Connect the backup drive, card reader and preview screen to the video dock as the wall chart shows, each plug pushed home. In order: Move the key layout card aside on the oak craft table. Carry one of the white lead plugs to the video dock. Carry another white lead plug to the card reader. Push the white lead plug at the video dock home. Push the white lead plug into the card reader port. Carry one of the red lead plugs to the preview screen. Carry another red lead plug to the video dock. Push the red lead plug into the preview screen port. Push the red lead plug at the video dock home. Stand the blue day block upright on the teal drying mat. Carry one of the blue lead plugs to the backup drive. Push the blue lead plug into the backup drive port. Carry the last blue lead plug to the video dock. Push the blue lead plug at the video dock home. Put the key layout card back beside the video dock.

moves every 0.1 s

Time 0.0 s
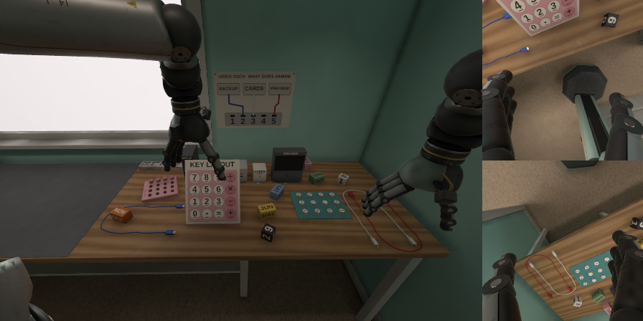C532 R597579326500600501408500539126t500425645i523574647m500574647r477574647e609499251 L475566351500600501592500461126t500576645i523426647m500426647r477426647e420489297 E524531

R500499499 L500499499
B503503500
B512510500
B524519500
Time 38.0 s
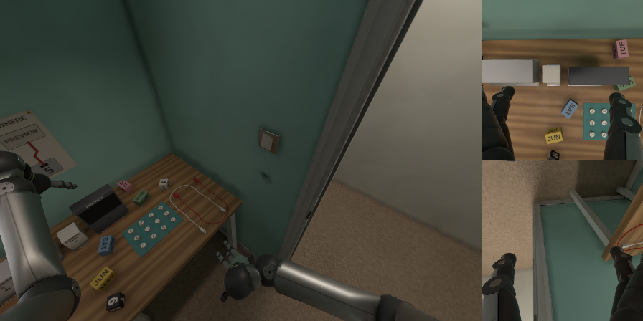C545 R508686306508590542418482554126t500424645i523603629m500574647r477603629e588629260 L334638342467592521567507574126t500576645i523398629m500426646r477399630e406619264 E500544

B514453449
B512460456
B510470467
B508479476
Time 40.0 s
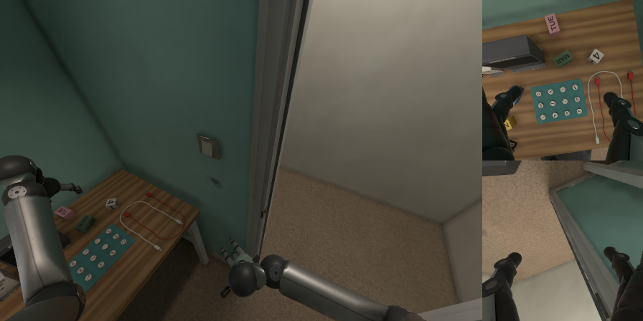C545 R511686306507592539431477568112t500434645i523603629m500564647r477603629e591630255 L342643341469593519567507574112t500566645i523398629m500437647r477399630e410623263 E500544

R518497495497524511500t500508500m500489500 L539525494497499496500t500492500m500511500
R519498494497526511500t500506499m500489499 L542528494496499496500t500493500m500511500
R518498495496526510500t500506499m500489499 L542528494496500495500t500494500m500511500
R518498495496527510500t500506499m500489499 L542529494496500494500t500493499m500512497
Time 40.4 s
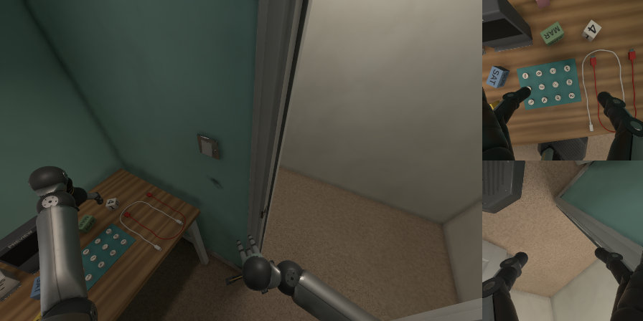C545 R519685304505595530466473590091t500442645i523603629m500551646r477603629e593633240 L359656339475596514567507574091t500558645i523398629m500450647r477399630e417628257 E500544

R518497495496527509500t500507500m500489495 L541528494496499494500t500493500m500512493
R518497495496527508500t500508500m500489491 L541528494495499494500t500492500m500512489
R518497494496527508500t500509500m500489487 L542529494493499493500t500491500m500511487
R519498494496528507500t500509497m500490489 L542530494492499491500t500491497m500510490
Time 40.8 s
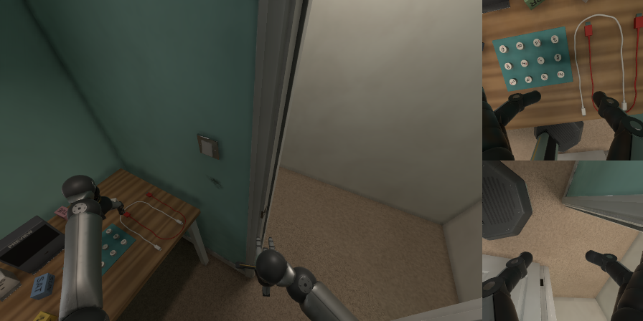C545 R526684302503597523504477597072t500448645i523603629m500538640r477603629e589634225 L375667338483598508567506574070t500552645i523398629m500464638r477399630e424631254 E500544

R518498495496527506500t500509494m500490493 L541529495492498491500t500490493m500510494
R516498496496524505500t500509491m500490497 L540529495492498490500t500491490m500510498
R514498496497520504500t500509488m500491499 L540529495491499490500t500490488m500505500
R510498497498514503500t500510488 L540529495491499490500t500490489m500505500
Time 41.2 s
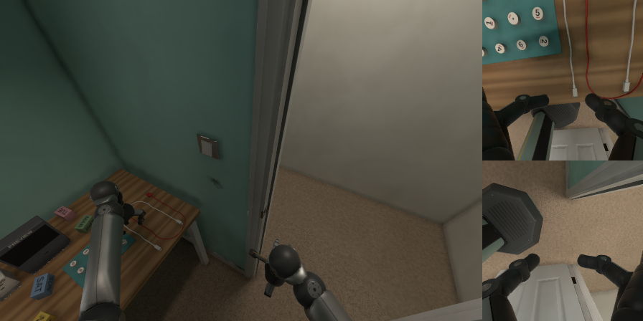C545 R534683300501599515545486588046t500462637i523603629m500525631r477603629e583634216 L395682335499600493565506575044t500538636i523398629m500476631r477399630e431632256 E500544

R507499497498509502500t500510492m500495500 L540529495491498490500t500490493m500504500
R503500498499505500500t500508496 L535525495492498491500t500492497m500503500
Rt500507499 L528520496493499493500t500493499
Rt500506501 L520514497495500495500t500494500
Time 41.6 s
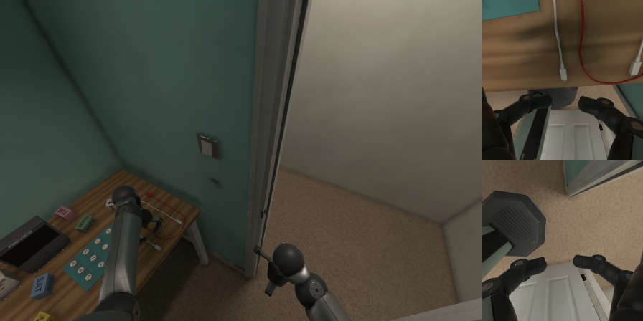C545 R535683299501599513553488584031t500472628i523603629m500520631r477603629e581634215 L411694333512597481564507576031t500528629i523398629m500480631r477399630e437632261 E500544

R501499499t500504501 L513509497497500497500t500498500m500501500
Rt500503499i500499501m500495497r500499501 L506503498t500496499i500502502m500506498r500500499
Rt500501500i500501500m500500499r500501500 L502500499t500499500i500500499m500501500r500499499
Rt500503500m500501500 Lt500497500m500499500
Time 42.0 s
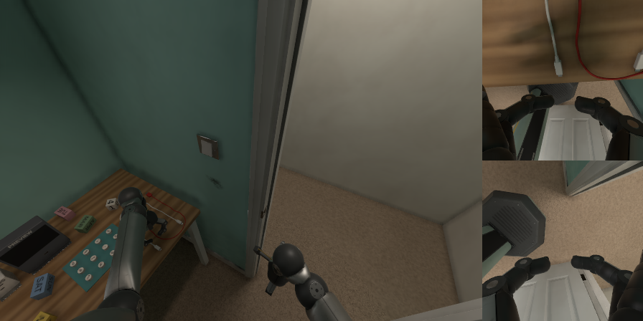C545 R535683299501599513553488584024t500476629i523603629m500518629r477603629e581634215 L414696333515596478565507576024t500524629i523398630m500483630r477400632e438632262 E500544

Rt500503499i500498502m500497499r500498502
Rt500502500i500499501m500501501r500499501 Li500496497r500496496
Li500496496r500497497
Ri500501499r500501499 Lr500497497
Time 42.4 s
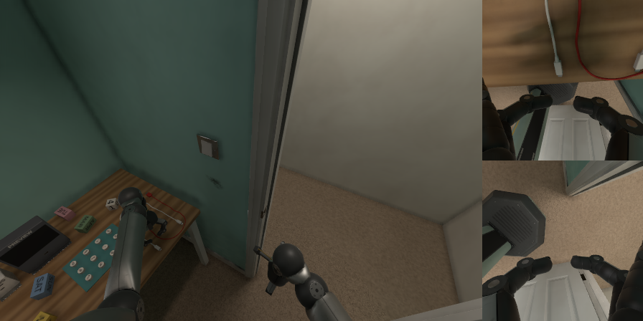C545 R535683299501599513553488584023t500478629i523602630m500518630r477602630e581634215 L414696333515596478565507576025t500522629i523398630m500480630r477400631e438631262 E500544

Li500499499
Rm500501500 Lr500496497
hold
Ri500502498r500502498 Lr500498498
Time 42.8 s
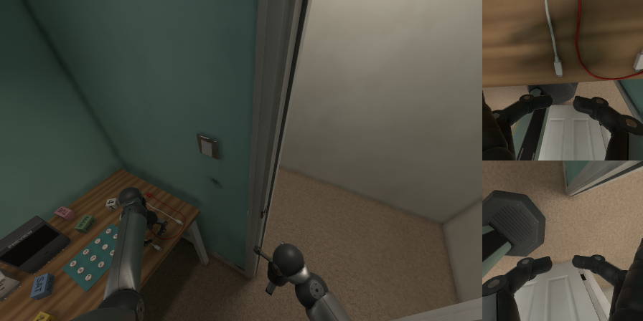C545 R535683299501599513553488584024t500478629i523601631m500520631r477601631e581634215 L414696333515596478565507576025t500522629i523397629m500480630r477398630e438632262 E500544

hold
hold
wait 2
L499503499
L497508498
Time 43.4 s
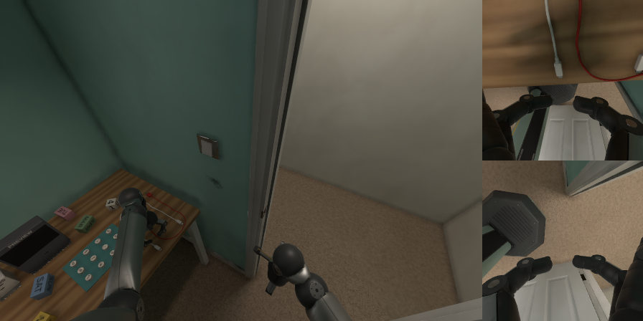C545 R535683299501599513553488584024t500478629i523601631m500520631r477601631e581634215 L414698333515596478565507576025t500522629i523397629m500480630r477397629e438631262 E500544

L494515497500499500500
L492520497
L492523497
L493522498
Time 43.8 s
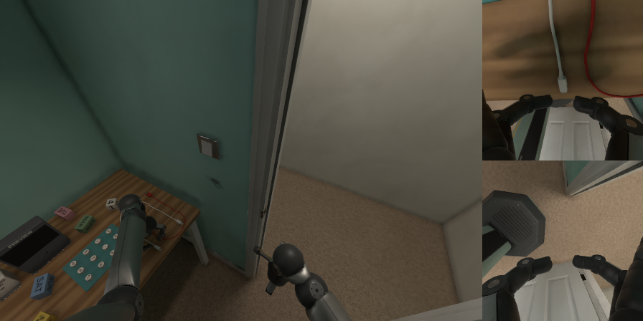C545 R535683299501599513553488584024t500478629i523601631m500520631r477601631e581634215 L411707331516596478564507577025t500522629i523397629m500480630r477397629e438631264 E500544

L495520498500499500500
L497516498
L499513499501500500500
L500509500
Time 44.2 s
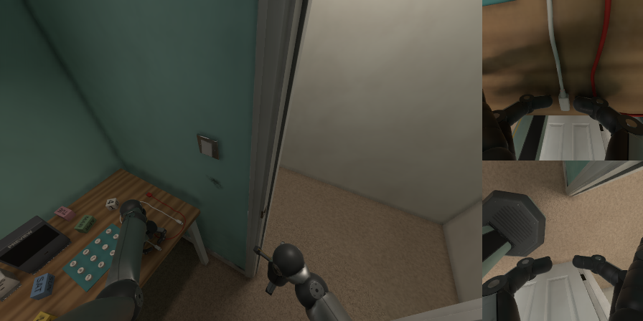C545 R535683299501599513553488584024t500478629i523601631m500520631r477601631e582634214 L409714331516596478563507577025t500522629i523397629m500480630r477397629e437629267 E500544

L501505499
L501503499
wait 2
Lt500500501
hold
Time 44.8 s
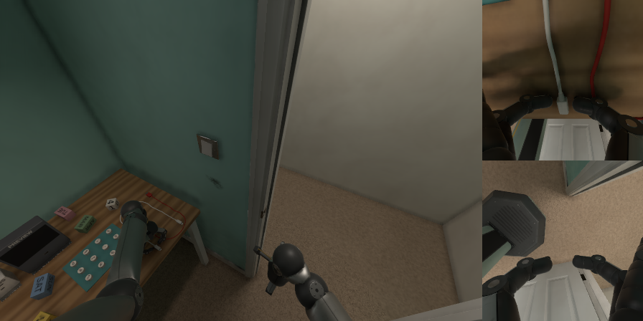C545 R535683299501599513553488584024t500478629i523601631m500520631r477601631e581634215 L409715332516596479563506577024t500521628i523397629m500480630r477397629e437629267 E500544

Lt500499501m500502500
Lt500496501m500505500
hold
Lt500496501m500505500
Lt500497500m500505500
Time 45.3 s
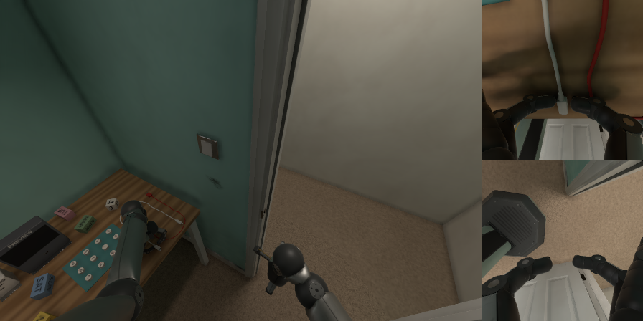C545 R535683299501599513553488584024t500478629i523601631m500520631r477601631e581634215 L409715332516596479564506577016t500518628i523397629m500485630r477397629e437629267 E500544

Lt500497500m500505500
Lt500497500m500505500
Lt500497500m500505500
Lt500499500m500502499
Lt500497499i500505504m500506497r500505504
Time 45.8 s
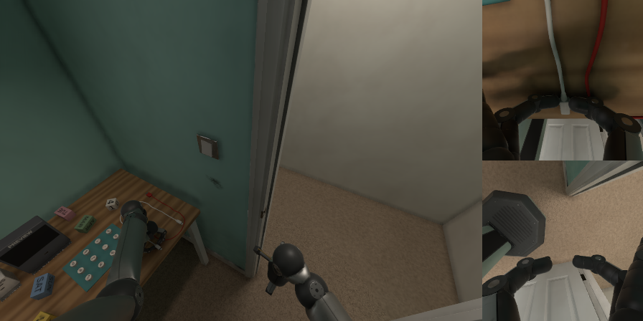C545 R535683299501599513553488584024t500478629i523601631m500520631r477601631e581634215 L409715332516596479564506577010t500517629i523397629m500489631r477397629e437629267 E500544

Li500506505r500506505
Li500506505r500506505
Li500506505r500506505
Lt500497499i500506505r500506505
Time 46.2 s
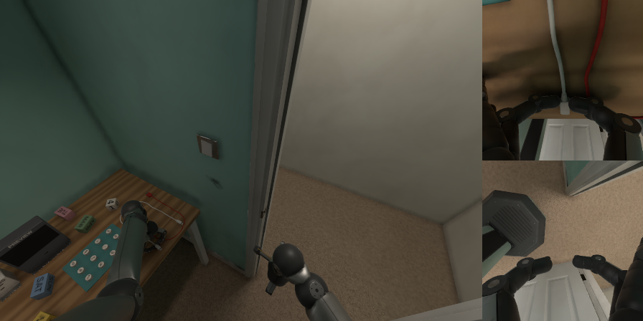C545 R535683299501599513553488584024t500478629i523601631m500520631r477601631e581634215 L409715332516596479563506577009t500516628i523401632m500489631r477403634e437629267 E500544

Li500506505r500507505
hold
hold
L500500498t500493497m500511494r500502501
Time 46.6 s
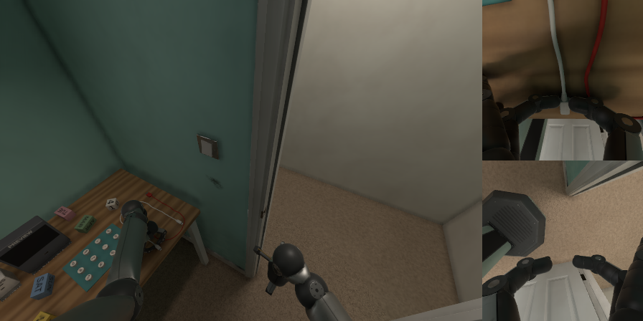C545 R535683299501599513553488584024t500478629i523601631m500520631r477601631e581634215 L409715332516596479564507577009t500516628i523402633m500490631r477410639e437629267 E500544

L500498498t500488493m500519487r500502501
L500494498t500484490i500506504m500524482r500504502
L501490498i500507505r500505503
L500485499500501500500t500487493i500506504m500520487r500507504
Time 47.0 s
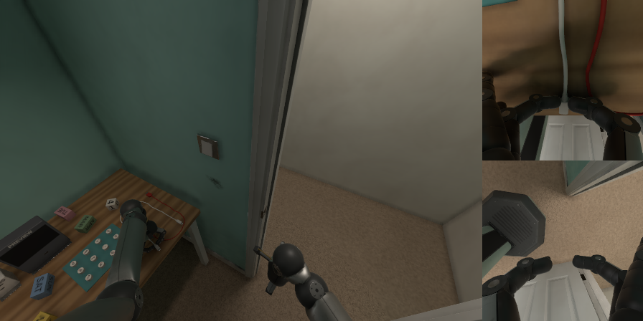C545 R535683299501599513553488584024t500478629i523601631m500520631r477601631e582634214 L409713331516596478563507577007t500515628i523408638m500490630r477414641e437630266 E500544

L497480500501503500500t500491495i500507504m500514491r500507504
L490475502503506500500t500493496i500507504m500512493
L483472504505511501500r500503501
L474469506508517502500i500505503
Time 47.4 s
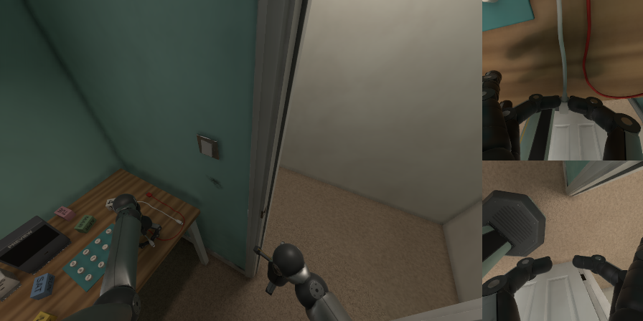C545 R535683299501599513553488584024t500478629i523601631m500520631r477601631e581634215 L405703333513597481571504571008t500516628i523415642m500490630r477421645e435631263 E500544

L468466508509521502500
L465465509509524503500t500492496i500503502m500513492r500501500
L463466511510526505500t500490495i500501500m500516491
L465469510509526505500t500489494m500518489
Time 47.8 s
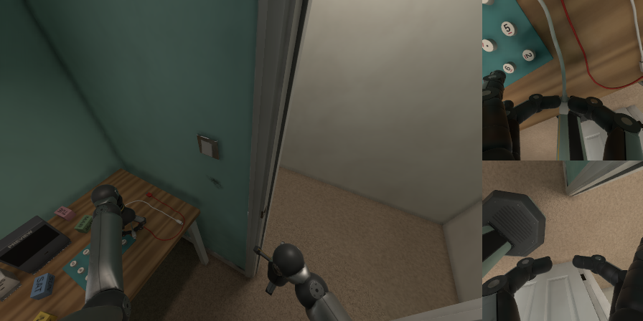C545 R535683299501599513553488584024t500478629i523601631m500520631r477601631e582634215 L389688337503600493591500541008t500516629i523419644m500490630r477422645e431630262 E500544

L467471509508525506500t500487492m500520486
L470474508508526507500t500486491i500502501m500522484
L474478507508526508500t500484490i500503501m500524482
L477483507507525509500
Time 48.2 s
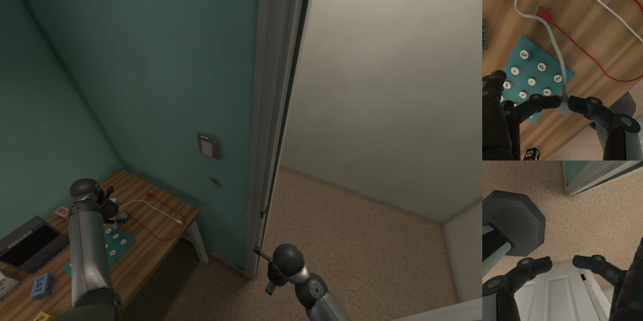C545 R535683299501599513553488584024t500478629i523601631m500520631r477601631e582634215 L376677341493600506600507503007t500515628i523420644m500490630r477422645e427629262 E500544

L478485507506525509500
L477486507505525510500
L474485508506524511500e484496498
L476486507505521510500
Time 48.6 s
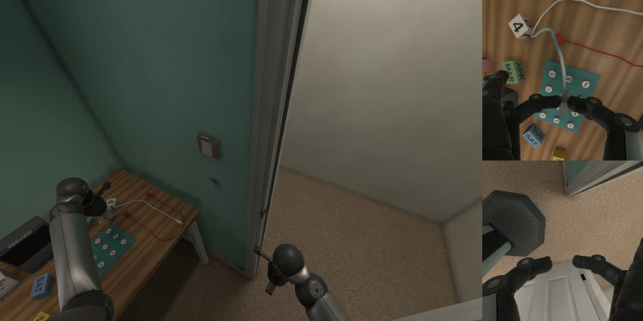C545 R535683299501599513553488584024t500478629i523601631m500520631r477601631e581634215 L364671345482597518591523467007t500515629i523422645m500490631r477422645e422628261 E500544

L480488506503518509500
L486491505502512507500
L491494503502508505500
L496496501t500486491i500501500m500522484
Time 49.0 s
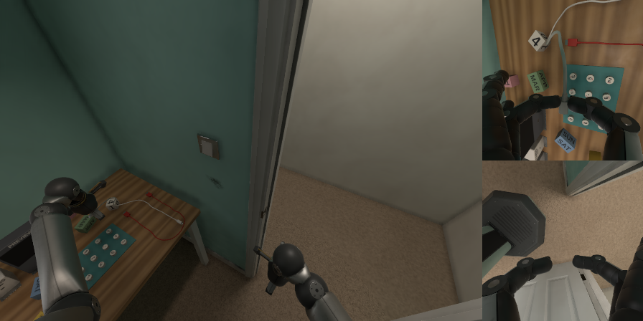C545 R535683299501599513553488584024t500478629i523601631m500520631r477601631e582634215 L357668348477594526580533450007t500515629i523422645m500490631r477422645e417627260 E500544

L499498499t500489494i500502501m500518489r500502501
Lt500493497i500503501m500512493r500503501
L501499499500500500500t500493496i500501501r500502501
Lr500499500
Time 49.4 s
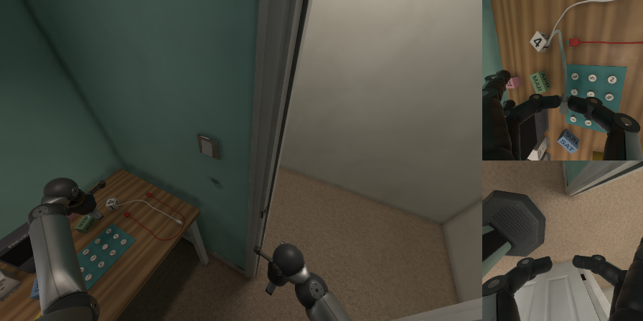C545 R535683299501599513553488584024t500478629i523601631m500520631r477601631e582634215 L357668348477594526579534449007t500515629i523424646m500490631r477425646e416627260 E500544

L502498499i500499500
L504498499 B501501501
L505499500 B501502502
L506499500500501500500 B502503502
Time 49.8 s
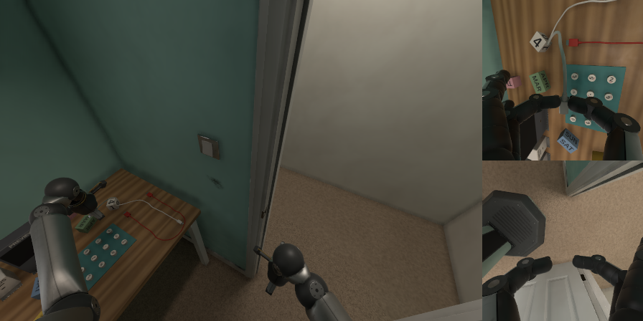C545 R535683299501599513553488584024t500478629i523601631m500520631r477601631e581634215 L358667348477594526579534449008t500515629i523424646m500490631r477423645e416627260 E500544

L507499500 B502503503
L508499501500501500500 B502504504
L510499501 B503505505
L512498501500501500500 B503505505
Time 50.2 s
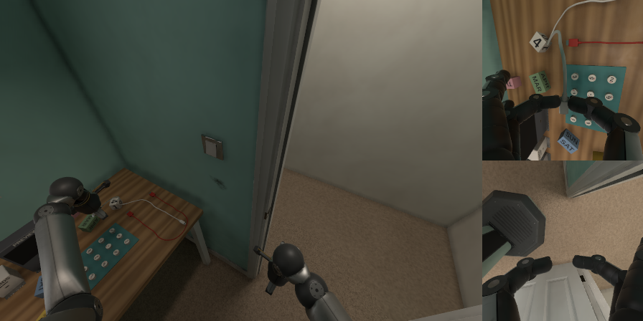C545 R535683299501599513553488584024t500478629i523601631m500520631r477601631e581634215 L361667349477594526578534448008t500515629i523424646m500490631r477423645e418628259 E500544

L513499502 B504506506
L514499502500502500500 B504507507
L515498502 B505507507
L516499502500502500500 B505508507
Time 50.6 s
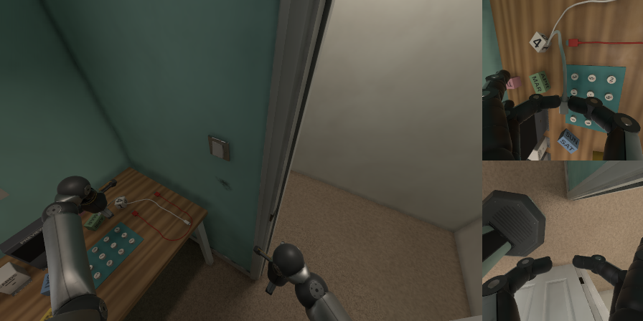C545 R535683299501599513553488584024t500478629i523601631m500520631r477601631e582634215 L367667350478594527577534446008t500515629i523424646m500490631r477423645e421629259 E500544

L518499502500502500500 B505509508
L519499502500502500500 B505509509
L520499501500502500500 B506510510
L521499502501502500500 B506511510
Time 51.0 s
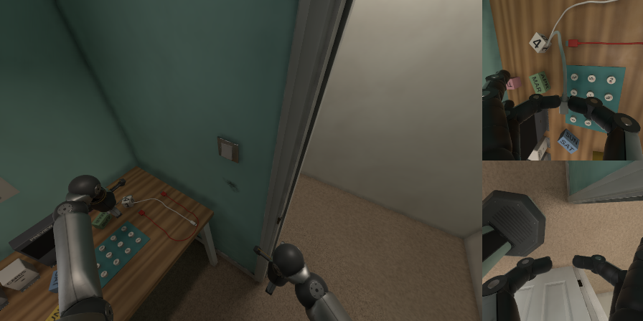C545 R535683299501599513553488584024t500478629i523601631m500520631r477601631e581634215 L374668352478594527576534444008t500515629i523424646m500490631r477423645e423630258 E500544

L521499503501502500500 B506511510
L523499502500502500500 B507511511
L524498501500503500500 B507511512
L526499502500503500500 B507512512
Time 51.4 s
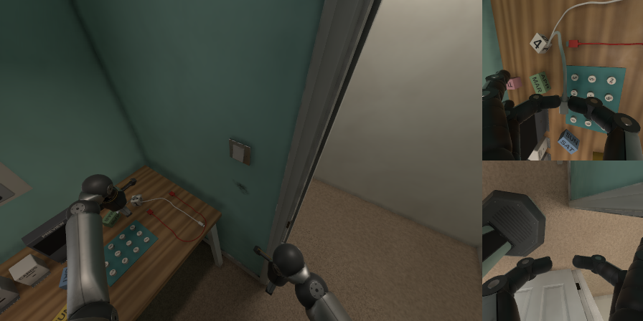C545 R535683299501599513553488584024t500478629i523601631m500520631r477601631e582634215 L384668353479594528573534441008t500515629i523424646m500490631r477423645e427632256 E500544

L526499502500503500500 B508513512
L525499501 B508513513
L526499501500502499500 B508514513
L527499501500503499500 B508514513
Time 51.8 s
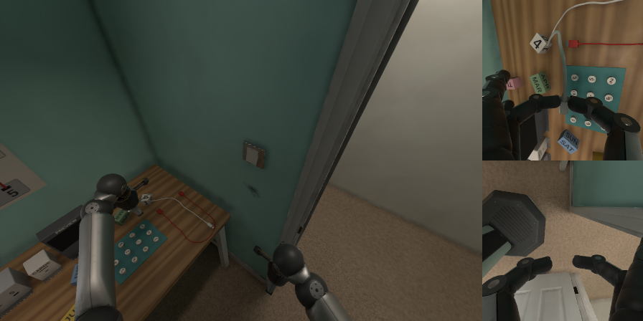C545 R535683299501599513553488584024t500478629i523601631m500520631r477601631e581634215 L394668354480594529572534439008t500515629i523424646m500490631r477423645e429633255 E500544

L528499501500503500500 B508514513
L530498500500503500500 B508514514
L528499500500503500500 B508514514
L529499500500503500500 B509514514
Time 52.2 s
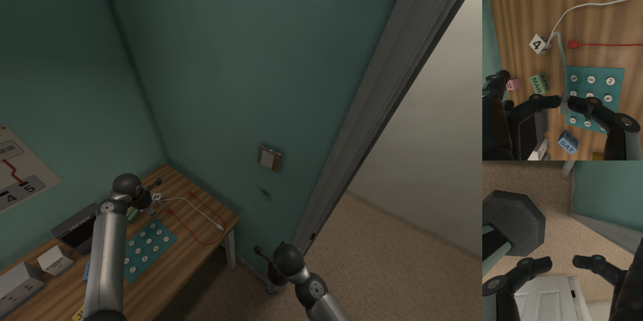C545 R535683299501599513553488584024t500478629i523601631m500520631r477601631e581634215 L408667355482594530568534435008t500515629i523424646m500490631r477423645e432634253 E500544

L529499500500503500500 B509515514
L529499500500503500500 B509515514
L530499499500503500500 B509515515
L529499498500503499500 B509514515
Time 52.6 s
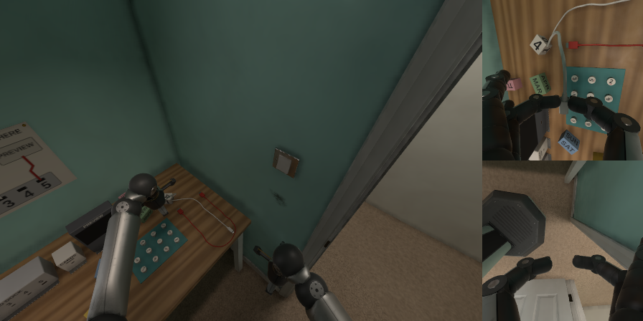C545 R535683299501599513553488584024t500478629i523601631m500520631r477601631e582634214 L421668356483594530565534432008t500515629i523424646m500490631r477423645e434634252 E500544

L530499498500504499500 B509515515
L530499498 B508515514
L529499498500503500500 B508515514
L528498497501503500500 B509515514
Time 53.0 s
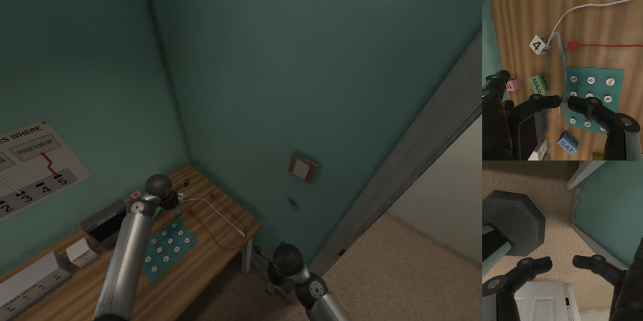C545 R535683299501599513553488584024t500478629i523601631m500520631r477601631e581634215 L434668355485594531562534429008t500515629i523424646m500490631r477423645e435634252 E500544

L528499497501503500500 B509514514
L528500497500503500500 B508514513
L528499497500503499500 B508514513
L528498496500503499500 B508514513
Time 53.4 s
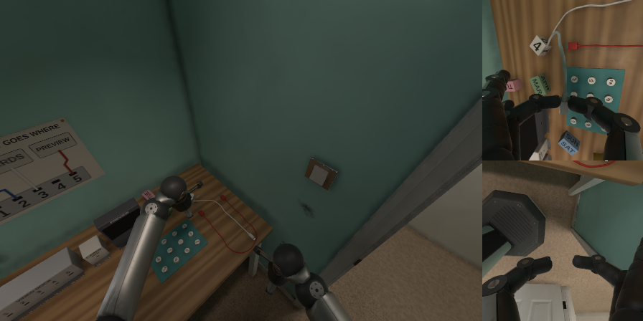C545 R535683299501599513553488584024t500478629i523601631m500520631r477601631e581634215 L446668355486594532559534427008t500515629i523424646m500490631r477423645e435634252 E500544

L526498496500503500500 B508513513
L525499496500503500500 B508513513
L524500496500502500500 B507512512
L524499495500502500500 B507512512
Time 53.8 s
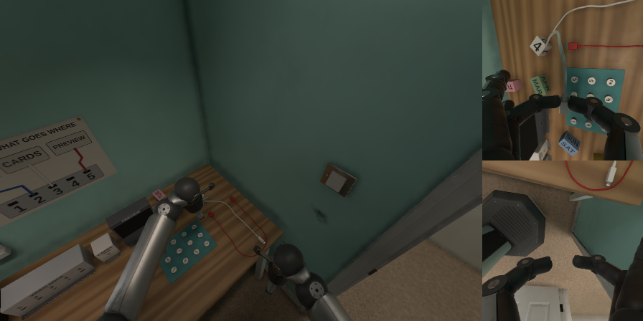C545 R535683299501599513553488584024t500478629i523601631m500520631r477601631e581634214 L457668354487594533556534425008t500515629i523424646m500490631r477423645e436634253 E500544

L523499495500503500500 B507512511
L522499495 B507511511
L520499496500502499500 B506510510
L519499496500502499500 B506510510
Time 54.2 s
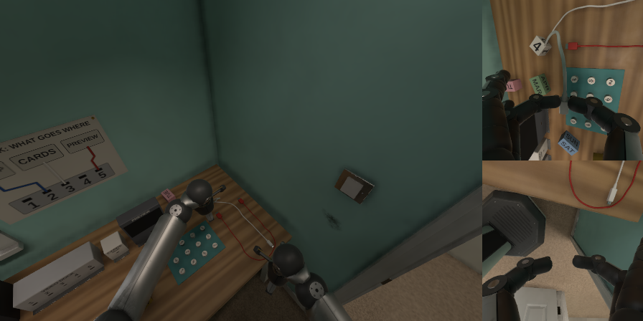C545 R535683299501599513553488584024t500478629i523601631m500520631r477601631e581634215 L466668352488594533554534423008t500515629i523424646m500490631r477423645e437634255 E500544

L519499495500502500500e507499505 B506510509
L517499495500502500500 B506509509
L517499496500502500500 B505508508
L515499496500502500500 B504508507
